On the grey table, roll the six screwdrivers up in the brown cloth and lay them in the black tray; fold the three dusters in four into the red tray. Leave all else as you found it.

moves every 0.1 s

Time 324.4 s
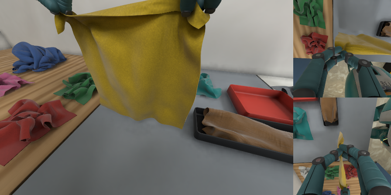C538 R512497286500600500471500404000t500493646i512501645m488505647e585454284 L468497298500600500596500471000t500504646i512492648m488498645e398443274 E500538

R500505500 L500505501
R501510501 L501510501
R501515504 L501515504
R502518507 L502518507
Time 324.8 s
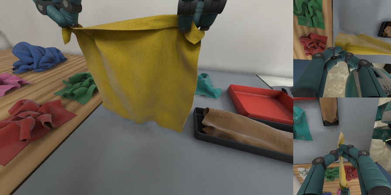C538 R512502287500600500471500404000t500493646i512501645m488505647e585456284 L469502300500600500596500471000t500504646i512492648m488498645e398445274 E500538

R503519510 L503518510e504506504
R504517512 L503517512
R505515514 L504516514
R505516515 L504516515
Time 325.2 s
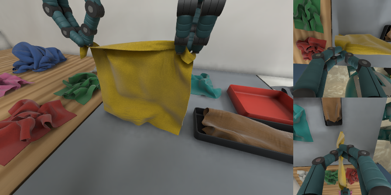C538 R513509292500600500471500404000t500493646i512501645m488505647e587461284 L470509304500600500596500471000t500504646i512492648m488498645e400449277 E500538

R505515516 L505515517
R505515516 L505515517
R505514516 L505515516
R505514516 L504514516
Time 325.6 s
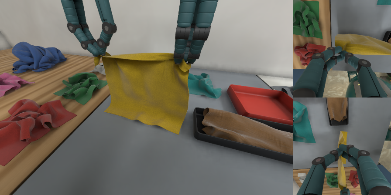C538 R516516300500600499471500404000t500493646i512501645m488505647e588465283 L473516312500600500596500471000t500504646i512492648m488498645e404453280 E500538

R505515516 L504514516
R505515516 L505515516
R505515516 L505515516
R505515516 L505514517501500500500
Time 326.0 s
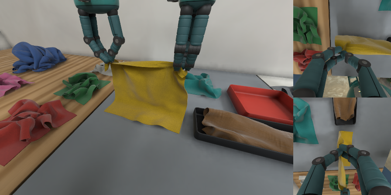C538 R518522307500600499471500404000t500493646i512501645m488505647e589468283 L475522320500600500596500472000t500504646i512492648m488498645e409457282 E500538

R505515515 L504515516
R505515515 L505515515
R505515516 L505515516
R505514516 L505514517
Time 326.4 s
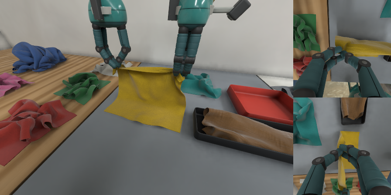C538 R520529314500600500471500404000t500493646i512501645m488505647e588471283 L477529327500600500596500472000t500504646i512492648m488498645e414462284 E500538

R505514516 L504515516
R505515516 L504515516
R505515516 L505515516
R505515516 L505514517
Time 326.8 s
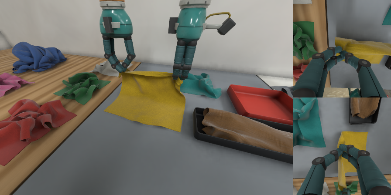C538 R522535321500600499472500404000t500493646i512501645m488505647e587475283 L479535334500600500596500472000t500504646i512492648m488498645e420466286 E500538

R505514516 L505514517
R505514516 L504514516
R504512513 L503512513
R503510510 L503509510
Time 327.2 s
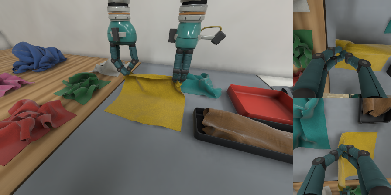C538 R524540327500600499471500404000t500493646i512501645m488505647e585477284 L480540339500600499596500472000t500504646i512492648m488498645e427470288 E500538

R502507508 L503507508
R502505506 L502505506501500500500
hold
L500500501
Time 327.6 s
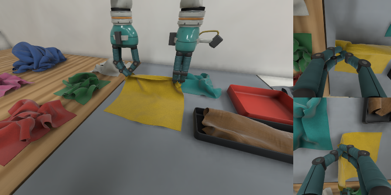C538 R525543329500600500472500404000t500493646i512501645m488505647e584478284 L481543342500600500596500472000t500504646i512492648m488498645e430472288 E500538

hold
hold
R500499496499500501500 L499499496499500502500
R499498492498500501500 L498498492498500503500
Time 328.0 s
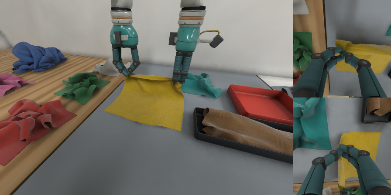C538 R524542328500600499472499404000t500493646i512501645m488505647e584478284 L481542341498600499596501472000t500504646i512492648m488498645e430471288 E500538

R498496488497500501500 L498497488498500504500
R496496485495500501500 L497496484497500506500
R496498483494500502500 L496497483496499507500
R496500483495500502500 L496500483496499507500
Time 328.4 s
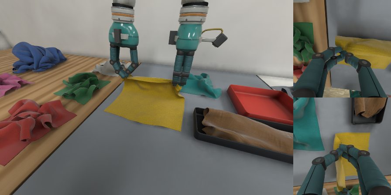C538 R523541322498600493472493404000t500493646i512501645m488505647e586479283 L480541335491600496596507472000t500504646i512492648m488498645e430470288 E500538

R497501483495500502500 L497502483496500507500
R496503483494500502500 L497503483496500508500
R496505483493500501500 L497506483495499508500
R497507483494500501500 L497507483495499508500
